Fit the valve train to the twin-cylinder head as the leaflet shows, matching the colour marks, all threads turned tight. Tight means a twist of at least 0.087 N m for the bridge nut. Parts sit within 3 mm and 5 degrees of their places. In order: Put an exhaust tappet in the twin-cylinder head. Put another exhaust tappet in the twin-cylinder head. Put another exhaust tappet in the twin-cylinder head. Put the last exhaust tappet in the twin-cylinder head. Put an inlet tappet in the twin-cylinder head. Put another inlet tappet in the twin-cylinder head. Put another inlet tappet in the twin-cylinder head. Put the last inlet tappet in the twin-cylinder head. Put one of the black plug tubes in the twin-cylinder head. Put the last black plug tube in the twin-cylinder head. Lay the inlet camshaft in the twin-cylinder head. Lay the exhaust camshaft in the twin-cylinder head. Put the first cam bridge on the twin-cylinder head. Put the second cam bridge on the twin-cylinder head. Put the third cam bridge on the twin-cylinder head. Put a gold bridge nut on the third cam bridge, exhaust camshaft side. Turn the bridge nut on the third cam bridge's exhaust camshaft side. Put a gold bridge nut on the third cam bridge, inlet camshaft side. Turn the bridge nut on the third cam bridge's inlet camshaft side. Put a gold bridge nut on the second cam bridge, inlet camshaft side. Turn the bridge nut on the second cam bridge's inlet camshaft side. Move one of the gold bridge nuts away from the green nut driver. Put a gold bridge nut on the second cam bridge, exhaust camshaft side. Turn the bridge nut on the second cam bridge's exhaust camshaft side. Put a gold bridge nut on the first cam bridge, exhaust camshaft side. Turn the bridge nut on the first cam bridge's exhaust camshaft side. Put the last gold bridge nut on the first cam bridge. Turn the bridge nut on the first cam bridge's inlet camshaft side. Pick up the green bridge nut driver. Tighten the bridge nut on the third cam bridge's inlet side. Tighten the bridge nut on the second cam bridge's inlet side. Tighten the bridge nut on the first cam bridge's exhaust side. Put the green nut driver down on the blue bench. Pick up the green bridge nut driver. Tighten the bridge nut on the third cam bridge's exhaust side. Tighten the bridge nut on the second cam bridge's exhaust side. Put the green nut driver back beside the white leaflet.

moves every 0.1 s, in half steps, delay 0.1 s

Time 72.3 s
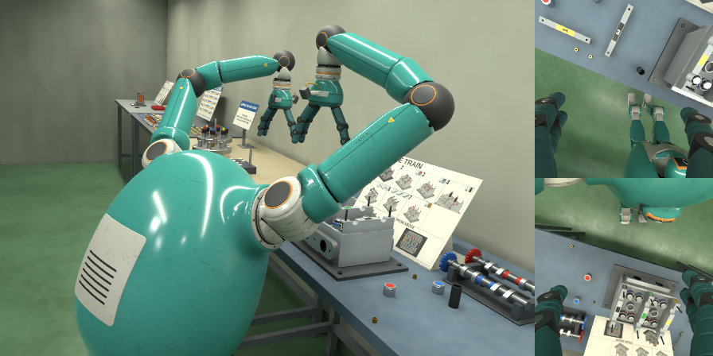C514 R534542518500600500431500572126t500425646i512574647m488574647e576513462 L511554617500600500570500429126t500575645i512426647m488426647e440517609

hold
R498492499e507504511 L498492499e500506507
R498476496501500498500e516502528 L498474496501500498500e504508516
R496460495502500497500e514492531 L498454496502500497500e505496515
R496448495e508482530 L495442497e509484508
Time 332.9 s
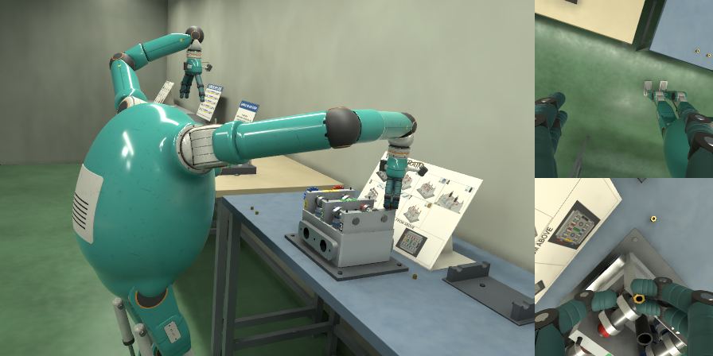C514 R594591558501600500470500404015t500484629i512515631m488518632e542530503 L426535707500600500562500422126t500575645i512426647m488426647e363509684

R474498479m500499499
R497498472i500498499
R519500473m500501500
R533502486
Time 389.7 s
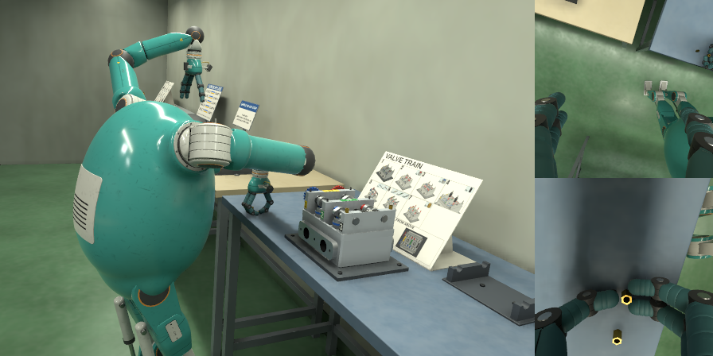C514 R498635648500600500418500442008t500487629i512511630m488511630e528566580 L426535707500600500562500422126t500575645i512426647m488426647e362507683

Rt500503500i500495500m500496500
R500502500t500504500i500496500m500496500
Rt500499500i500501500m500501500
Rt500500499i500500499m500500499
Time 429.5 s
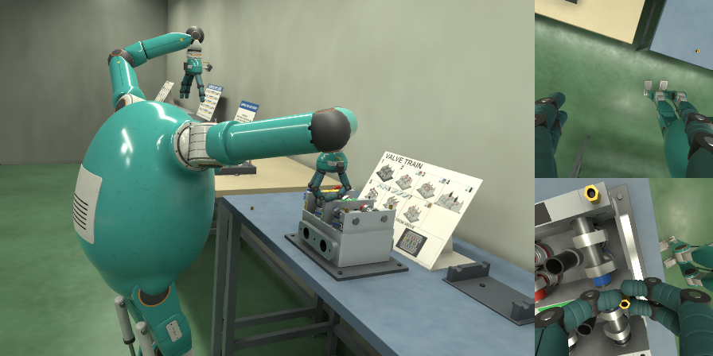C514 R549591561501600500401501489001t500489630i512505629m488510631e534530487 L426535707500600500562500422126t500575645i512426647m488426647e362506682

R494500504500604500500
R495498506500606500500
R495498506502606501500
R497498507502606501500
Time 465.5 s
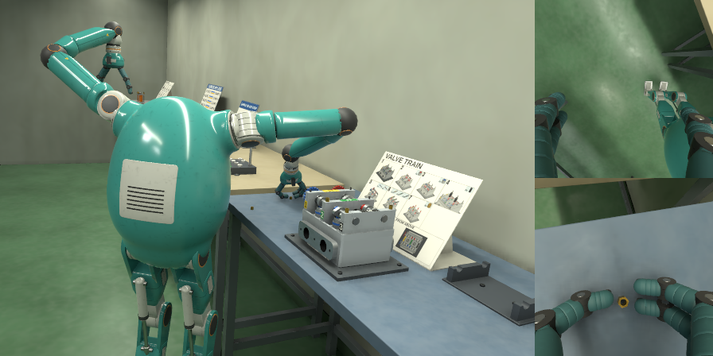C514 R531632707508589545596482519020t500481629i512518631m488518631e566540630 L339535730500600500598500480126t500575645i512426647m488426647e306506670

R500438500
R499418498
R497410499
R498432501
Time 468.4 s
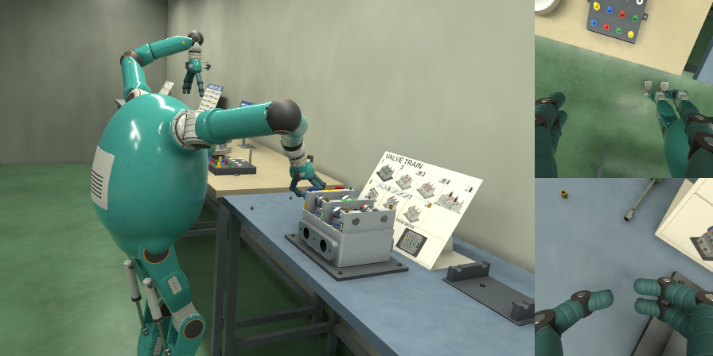C514 R544609629536589528584481450020t500481629i512518631m488518631e512531542 L416535775500600500560500420126t500575645i512426647m488426647e351506751

hold
hold
hold
R501500503500498500500
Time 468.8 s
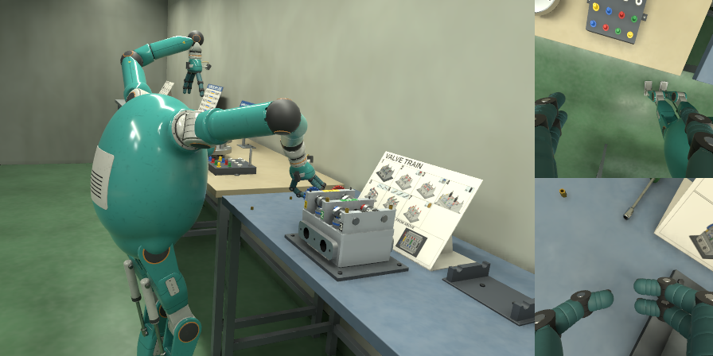C514 R544609628536589528584482450020t500481629i512518631m488518631e512531542 L416535775500600500560500420126t500575645i512426647m488426647e352506751

R501494509494490498500
R501490518488478497500
R502492531482466497500
R504498543476454494500
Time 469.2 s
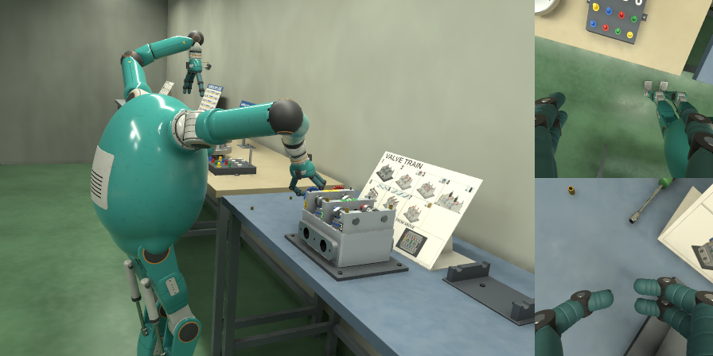C514 R544608631534590527589477461020t500481629i512518631m488518631e513531544 L416535775500600500560500420126t500575645i512426647m488426647e352506751

R504502547474444495500
R504504547472440495500
R503506549472436495500
R503508549473436497500e533504561
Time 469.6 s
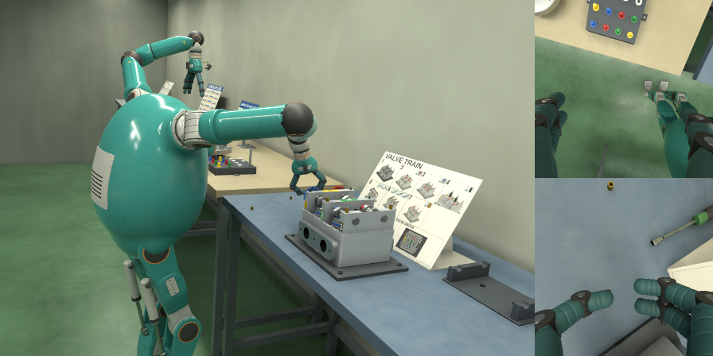C514 R544608642528593522595470507020t500481629i512518631m488518631e521533555 L416535775500600500560500420126t500575645i512426647m488426647e352506752

R504508547475436498500e527500559
R504508547477434497500
R504510547478434500500
R504512547478434500500
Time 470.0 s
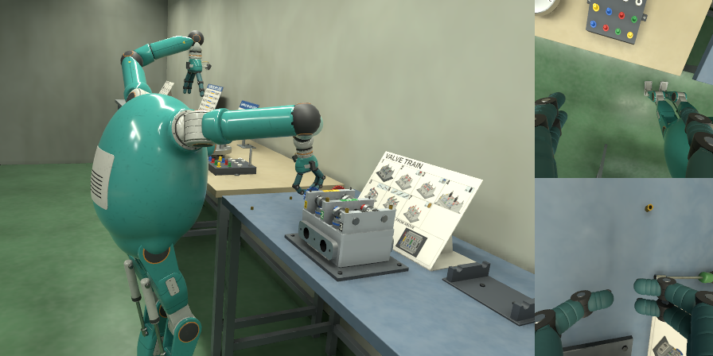C514 R545611652520597516578474557020t500481629i512518631m488518631e528534568 L416535775500600500560500420126t500575645i512426647m488426647e352506751

R504512547480432500500
R504512547481432503500
R504514547483432504500e510508563
R504514547485430505500
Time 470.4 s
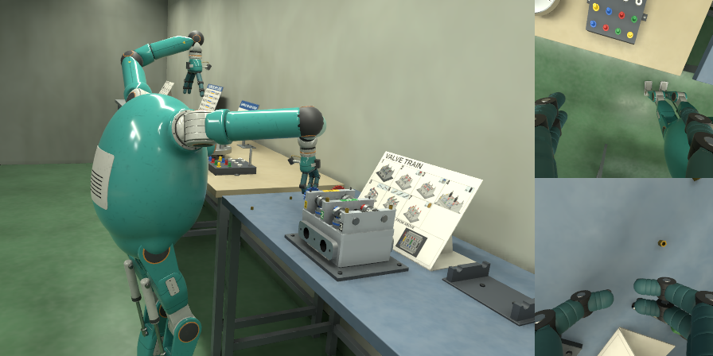C514 R546613662512599510540486591020t500481629i512518631m488518631e532537582 L416535775500600500560500420126t500575645i512426647m488426647e352506751

R505514545487432505500
R503516545487432505500
R505516545489438506500
R503518545492444508500
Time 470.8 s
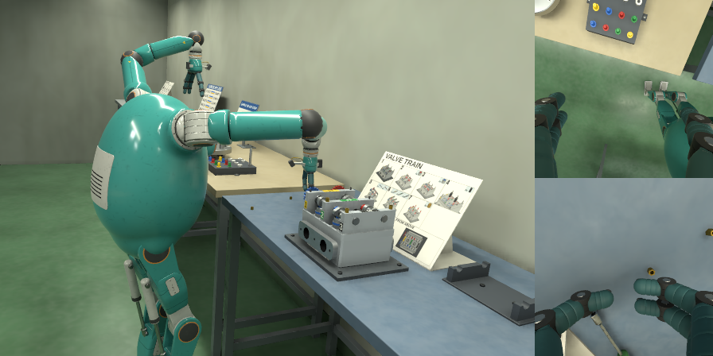C514 R546617672504600503490497599020t500481629i512518631m488518631e533541596 L416535775500600500560500420126t500575645i512426647m488426647e352506751

R503520545496456505500
R503522540497468503500
R503526529497484501500
R503528519e496512524
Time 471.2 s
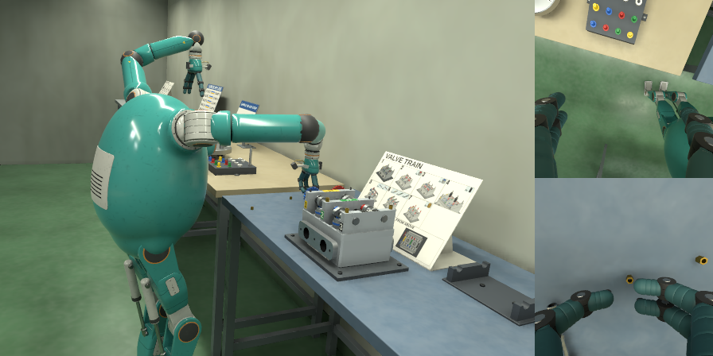C514 R547622681499600500461500592020t500481629i512518631m488518631e532546608 L416535775500600500560500420126t500575645i512426647m488426647e352506751

R501524509e499506513
R501518503
hold
R500502500
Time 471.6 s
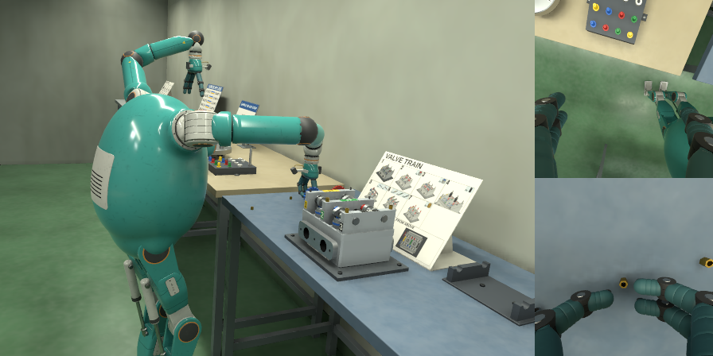C514 R547626683500600500461500592020t500481629i512518631m488518631e532548612 L416535775500600500560500420126t500575645i512426647m488426647e352506752

hold
hold
R494516498
R491530496500498500500
R494534498
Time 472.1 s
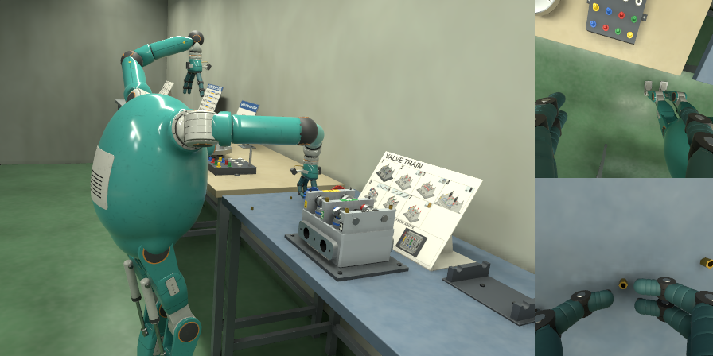C514 R546628683500600500461500592020t500481629i512518631m488518631e532549612 L416535775500600500560500420126t500575645i512426647m488426647e352506752

R498528499
R500516500
hold
hold
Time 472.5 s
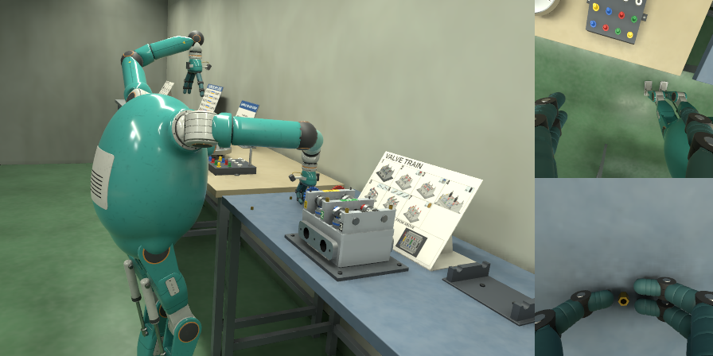C514 R546633683500600500460500592020t500481629i512518631m488518631e532552612 L416535775500600500560500420126t500575645i512426647m488426647e352506752

hold
R500502500
R500506500
R500508500
R500508500
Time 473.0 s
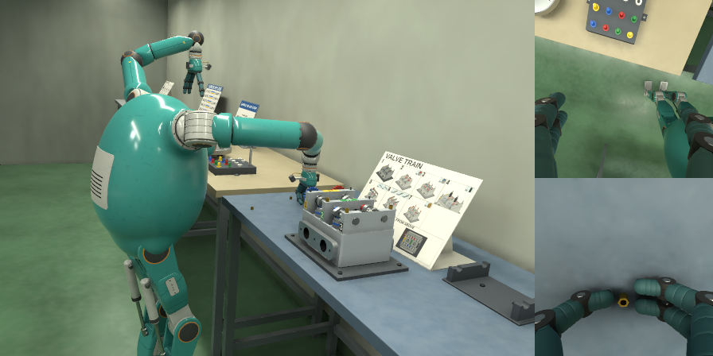C514 R546634683500600500460500592020t500481629i512518631m488518631e532553612 L416535775500600500560500420126t500575645i512426647m488426647e352506752

R500506500
R500508500
R500500500
hold
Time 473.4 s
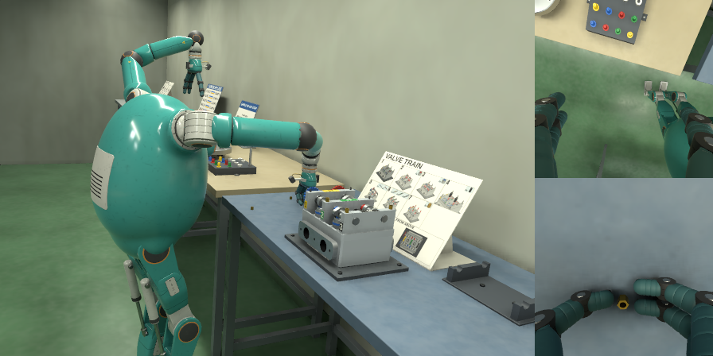C514 R545635683500600500460500592020t500481629i512518630m488518630e531553612 L416535775500600500560500420126t500575645i512426647m488426647e352506752

hold
hold
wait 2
Rt500504500i500497500m500497500
Rt500506500i500495500m500495500
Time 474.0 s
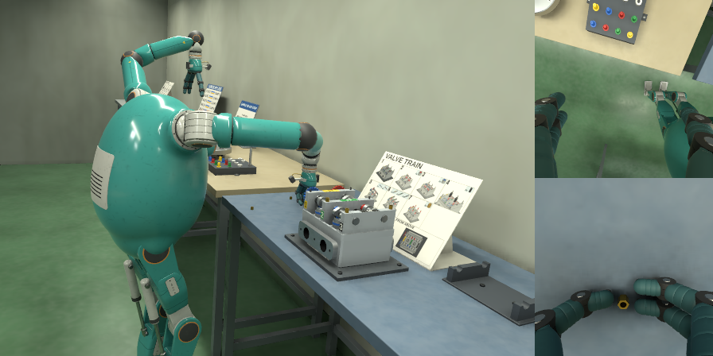C514 R545635683500600500460500592020t500481629i512518630m488518630e532553612 L416535775500600500560500420126t500575645i512426647m488426647e352506752

R500502500
Rt500504500i500495500m500495500
R500504500t500503500i500495500m500495500
Ri500495500m500495500
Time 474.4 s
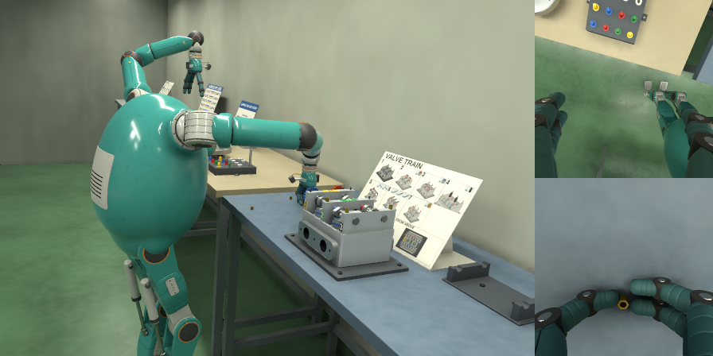C514 R546635683500600500460500592010t500487629i512513630m488513630e531553612 L416535775500600500560500420126t500575645i512426647m488426647e352506752

Rt500503500i500495500m500495500
Rt500498500i500495500m500501500
Ri500495500m500501500
R501502498t500501499i500500499m500499499
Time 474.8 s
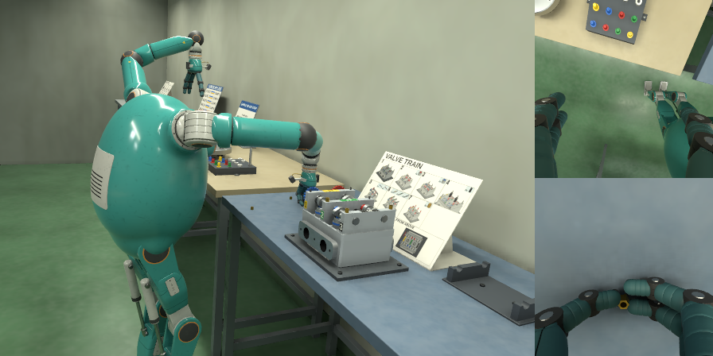C514 R546635683500600500460500592004t500488629i512507630m488510631e531553612 L416535775500600500560500420126t500575645i512426647m488426647e352506752

Rt500503499m500498500
Ri500501500m500497500
hold
Rm500497499
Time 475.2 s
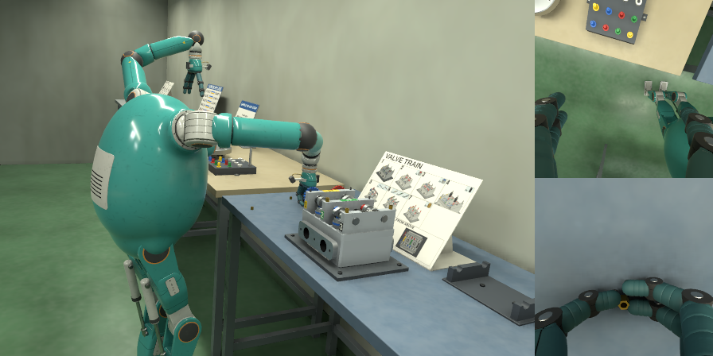C514 R546635683500600500460500592004t500488629i512507629m488511630e532553612 L416535775500600500560500420126t500575645i512426647m488426647e352506752

hold
R500500500
R500490500
R501480498500498500500
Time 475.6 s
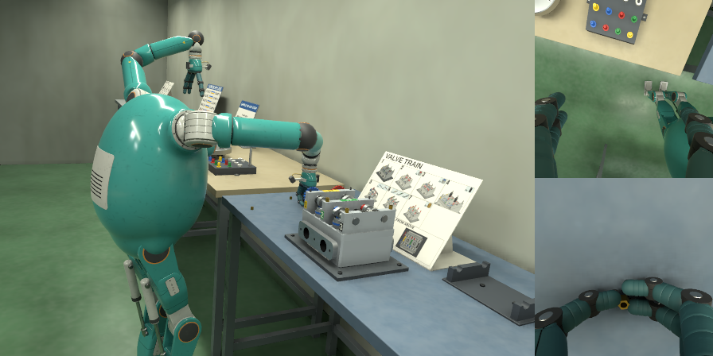C514 R546635683500600500460500592003t500488629i512506630m488510630e532553612 L416535775500600500560500420126t500575645i512426647m488426647e352506752

R503468488500494500500
R506462474500488500500
R515458459500482500500
R519454445500476500500
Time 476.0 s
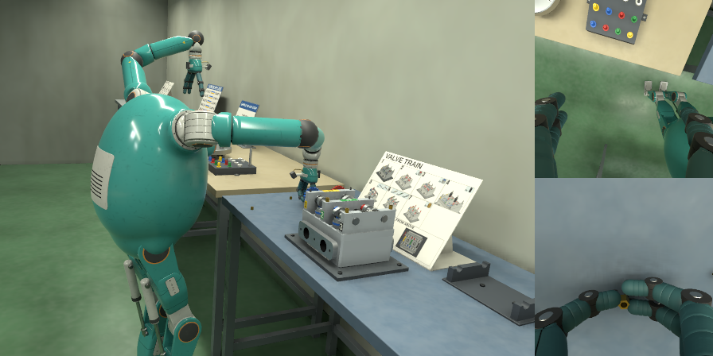C514 R546629680500600500456500590003t500488629i512506630m488510631e532550608 L416535775500600500560500420126t500575645i512426647m488426647e352506752

R522450431499470502500
R527444420499468502500
R529444415500466500500e496462422
R529446415500466500500e490462424
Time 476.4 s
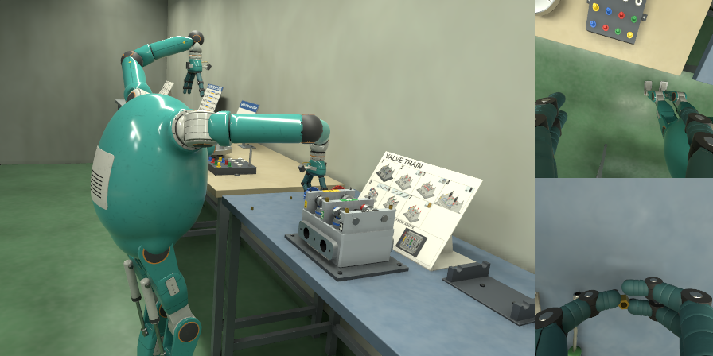C514 R552617665500600500438500578003t500488629i512506630m488510631e533543593 L416535775500600500560500420126t500575645i512426647m488426647e352506752

R527448414499466502500
R529448415497466501500
R530448413498466499500
R531448411500466500500
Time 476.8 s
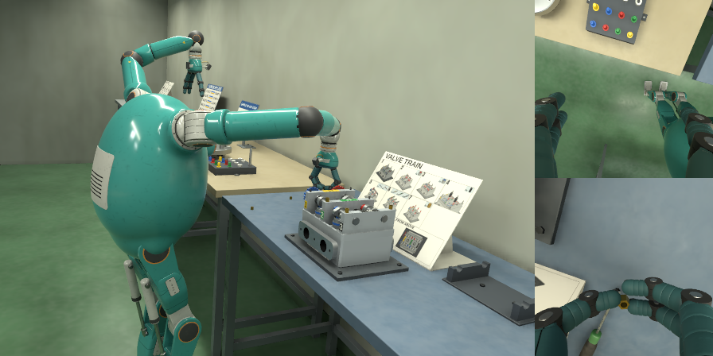C514 R558605646500600500420500560003t500488629i512506630m488510631e530536577 L416535775500600500560500420126t500575645i512426647m488426647e352506752

R531450411499466502500
R530454413499466502500
R531454411500466500500
R530456408498466499500e472478453
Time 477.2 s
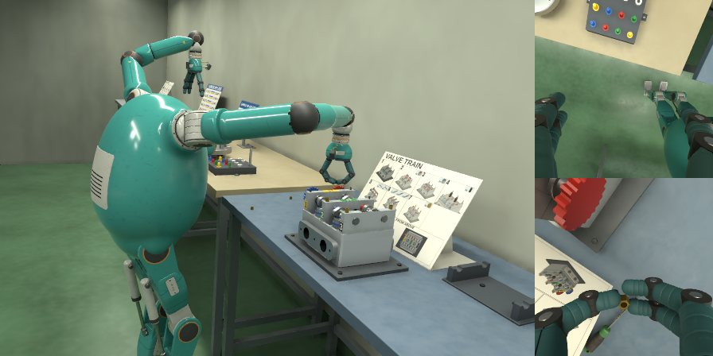C514 R565594627500600500407500537003t500488629i512506630m488510631e525532563 L416535775500600500560500420126t500575645i512426647m488426647e352506752

R531458407498466499500
R532458409500466500500
R532462407500466500500
R532466407500466500500
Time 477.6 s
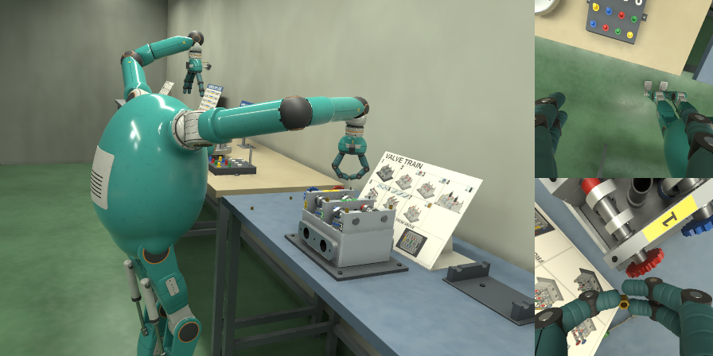C514 R573585606500600500401500512003t500488629i512506630m488510631e519529553 L416535775500600500560500420126t500575645i512426647m488426647e352506752

R534472404498468499500
R533482405498472499500
R528504417500478500500
R522524433500484500500
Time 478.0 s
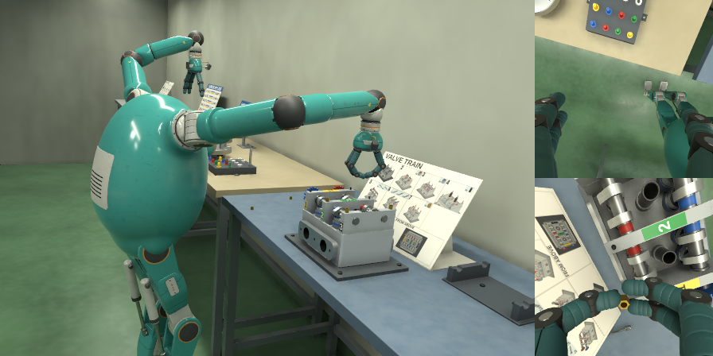C514 R580578585500600500401500488003t500488629i512506630m488510631e515528548 L416535775500600500560500420126t500575645i512426647m488426647e352506752

R514534462498490499500
R505536487
R500524500
Rm500496498
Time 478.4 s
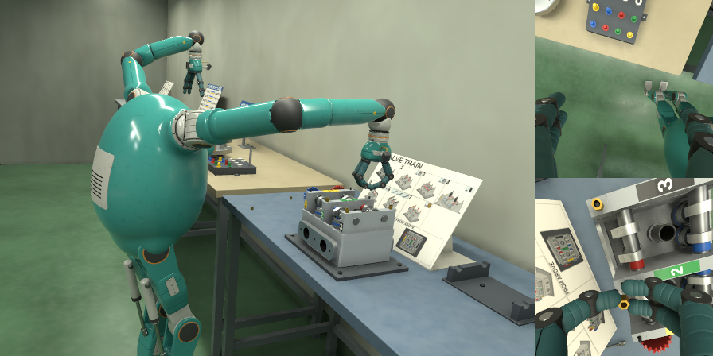C514 R583585576499600500402499480003t500488629i512506630m488510631e514530546 L416535775500600500560500420126t500575645i512426647m488426647e352506752

hold
hold
R500502500
R500506500
R500510500
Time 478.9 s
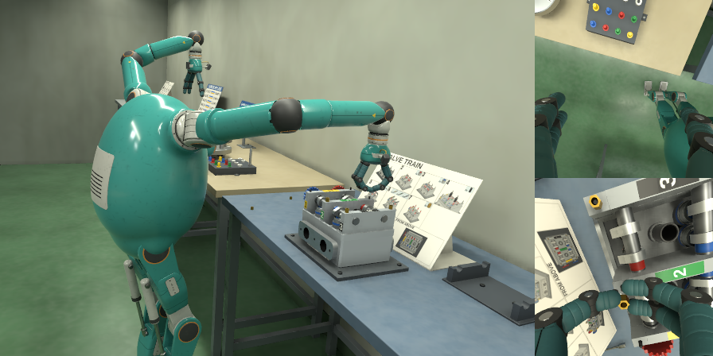C514 R583586576500600500402500480003t500488629i512506630m488510631e514530546 L416535775500600500560500420126t500575645i512426647m488426647e352506752

R500512500501500498500
R502512501
R501510498
R500510500
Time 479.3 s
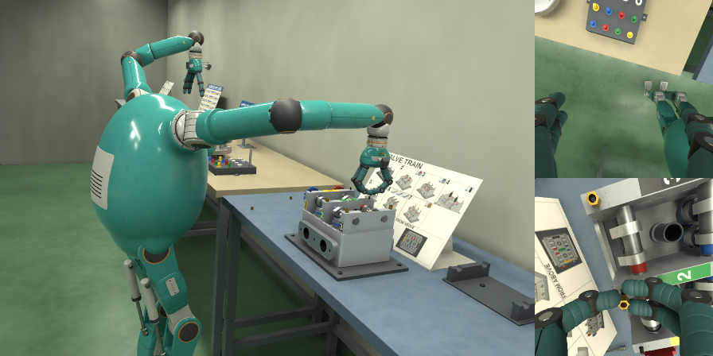C514 R583589576501600500402501480003t500488629i512506630m488510631e514530545 L416535775500600500560500420126t500575645i512426647m488426647e352506752

R500508500
R500506500
R500506500
R500506500
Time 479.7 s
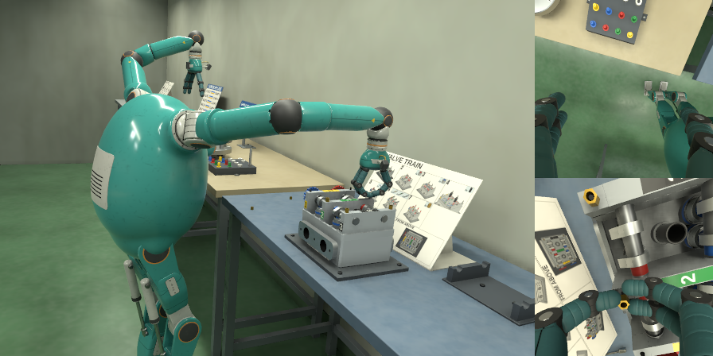C514 R583590576501600500402501480003t500488629i512506630m488510631e514531545 L416535775500600500560500420126t500575645i512426647m488426647e352506752

R500504500
R500504500
R500508500
R500500500
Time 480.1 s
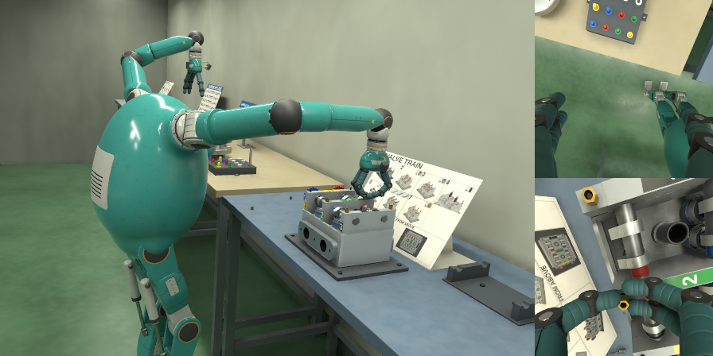C514 R583591576501600500402501480003t500488629i512506630m488510630e514531545 L416535775500600500560500420126t500575645i512426647m488426647e352506752

hold
hold
hold
hold
hold
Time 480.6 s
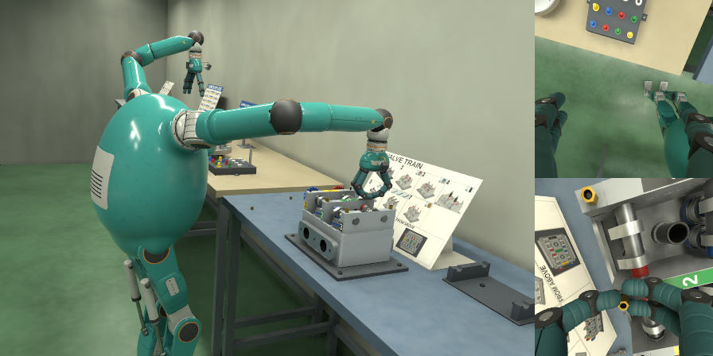C514 R583591576501600500402501480002t500488629i512506630m488509630e514531545 L416535775500600500560500420126t500575645i512426647m488426647e352506752

R499498502500544500500i500499500
R497498503500590500500t500503499
R495500502500606500500m500496498
R495500502500604500500
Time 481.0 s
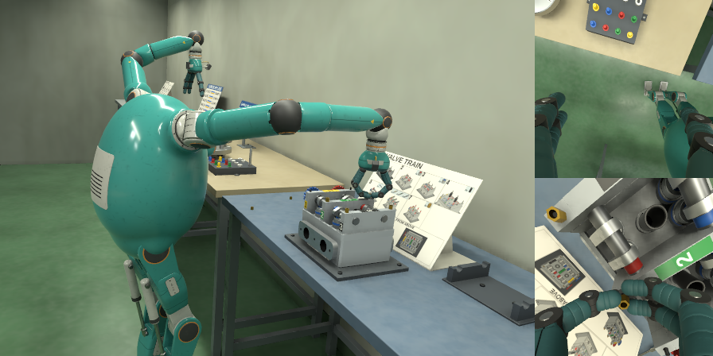C514 R583591576501600500403501523002t500489629i512506630m488510630e514531545 L416535775500600500560500420126t500575645i512426647m488426647e352506752

R496500505500604500500
R498500506502606501500m500495498
R500500506502606501500
R500500506500604500500
